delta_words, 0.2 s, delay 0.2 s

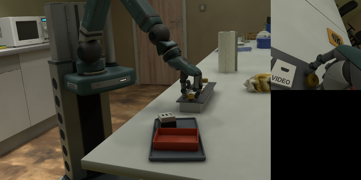R 171 259 905, 0 100 0, 71 0 -71, 5, tips 1 32 125, 30 59 126, 7 44 70. Base. Camera 318, -2 24 97, 100 8 0

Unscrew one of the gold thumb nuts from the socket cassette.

R right 0 tipaway 0 open 12t509491500i490509500m500500500
